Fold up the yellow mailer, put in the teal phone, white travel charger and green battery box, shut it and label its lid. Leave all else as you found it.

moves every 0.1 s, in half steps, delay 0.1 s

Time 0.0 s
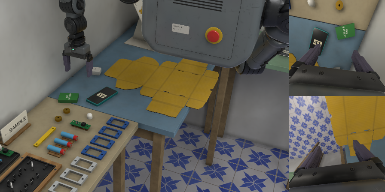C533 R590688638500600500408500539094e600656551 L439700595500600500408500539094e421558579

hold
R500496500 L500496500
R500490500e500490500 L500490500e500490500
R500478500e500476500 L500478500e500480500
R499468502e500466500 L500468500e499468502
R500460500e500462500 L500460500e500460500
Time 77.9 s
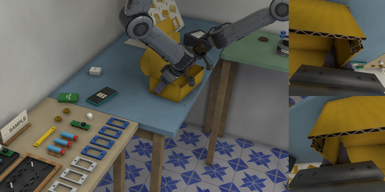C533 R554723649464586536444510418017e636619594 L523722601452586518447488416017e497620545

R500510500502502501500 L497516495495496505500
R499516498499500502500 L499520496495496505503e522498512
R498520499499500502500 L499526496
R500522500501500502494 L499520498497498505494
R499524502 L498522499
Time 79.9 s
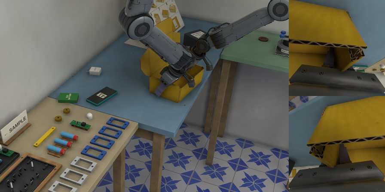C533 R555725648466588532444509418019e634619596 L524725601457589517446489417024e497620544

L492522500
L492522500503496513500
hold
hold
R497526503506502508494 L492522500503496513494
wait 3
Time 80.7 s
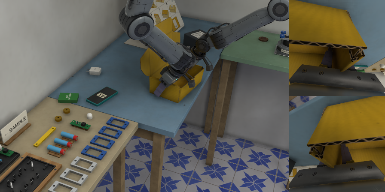C533 R555725649467588533444510418026e634619595 L524725601457589517446489417026e497620544

R497526503506500508494
L492522500503496513494
R497526503506500508494
hold
hold
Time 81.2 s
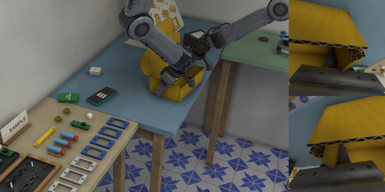C533 R555725649466588532443508418017e634619595 L524725601457589517447490416018e497620544

L492522498500498515494
R497526503509500505494 L492522498498498516500
R497526503514500502500 L490522497493498519500
R498526506519502499500 L491522495490498520500
R498526506521504497500 L489522495486496523500
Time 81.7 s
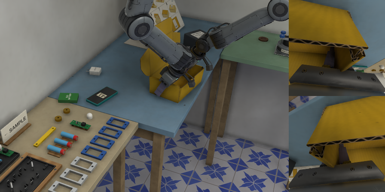C533 R555725649467588533443509418017e634619595 L524725601457589517447490416018e497620544

R500524508524506496500 L489520493483494524500
R502524509526508495500 L488520493481492526500
R498500499498500501504 L498500499502500499504
L494500498502500499504
L493506494494502509504
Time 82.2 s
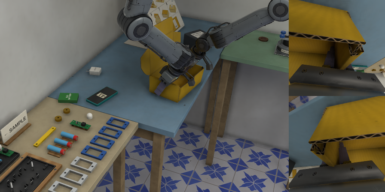C533 R554724648466589531444507417016e635620595 L523724601458589517447491416017e496620543

R503504503509500498504
hold
R503506503 L497508497494498507522
R503510503508500502500
R504512501510500503500 L497510495
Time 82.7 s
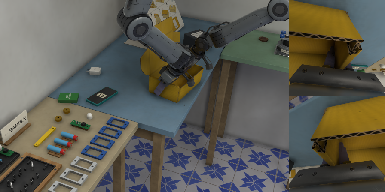C533 R554724648466589531444508417016e634619595 L523724601458589516446490417017e496620543

hold
R504510501511500505500 L497506497498498508500
L501498502507498506500
L503488503512498503500
L507476504511500499500
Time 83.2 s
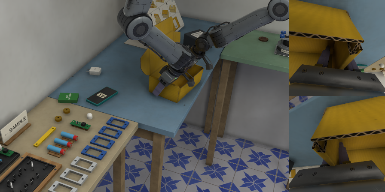C533 R554724648466589531444508417016e634619595 L523723601457588518447491416040e496620544

L508472502507500496500
L504482501505500497500
L501496498
hold
hold
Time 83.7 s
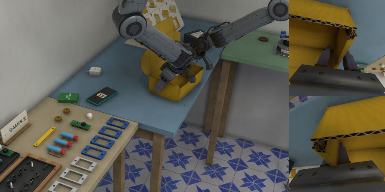C533 R554724648466589531444508417016e635619595 L524719601459588523446496416040e492619543

hold
R504512501507500498524 L511472490499500496500
R504510501505500495500 L522442481500500492500
R501506502507500498500 L523432477500502492500
R502504501 L519438474498502491500
R499496498504498507500 L494466461496508482500
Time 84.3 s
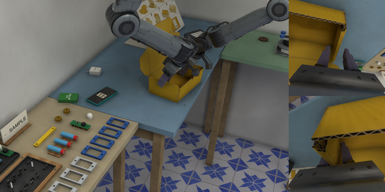C533 R555725649468590531444509417034e634620595 L528709598463590523446499416040e485617541

R496486493499498512500 L467494446496516476500e442476391
R499474489495498509500 L451506435497522472500e444464369
R500466494495498505500 L453506444499520473500
R502478499496498501500 L472504466498512483500
hold
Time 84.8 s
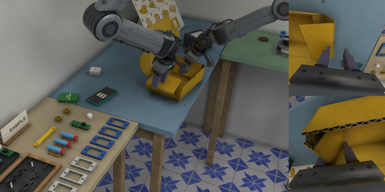C533 R554719647462588528445504416040e638618594 L520705585486596524435509424040e471609516

L501500502
hold
hold
hold
R500508500 L517476521490540506536
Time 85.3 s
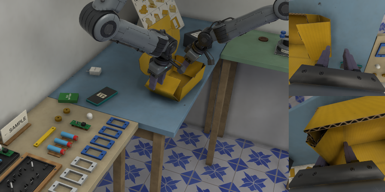C533 R554718647463589527446503416040e639618594 L519705583489597523434510425040e471608513

R498514499 L534454542479578509500
R498514501 L543462565477592510500
R502514501 L549484573477594508500
L554496578478594505500e582544582
L551502574479594501500e578534597
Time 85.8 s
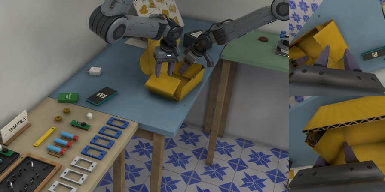C533 R554721647462589527446503416040e637618595 L528698596494599513402497480051e479614523

L540516560482594497500
L528528543485586496500
L513522520490552497500
L505508505496518499500
hold
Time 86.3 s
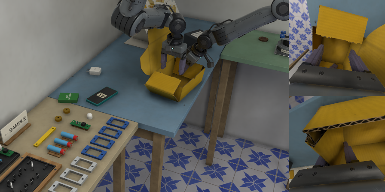C533 R554721647462589527446503416040e637618595 L538702610500600501416500554076e491618546

hold
hold
L495518495
L490532489
L483528479
